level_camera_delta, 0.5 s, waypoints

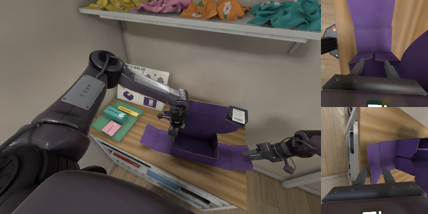R 477 659 238, -51 85 13, -82 -53 22, 44. L 79 620 347, 0 100 0, 39 0 92, 59. Base. Camera 726, 0 74 67, 100 0 0

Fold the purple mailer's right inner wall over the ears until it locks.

R458523512500500500464 L498510498499500500501 B500500500
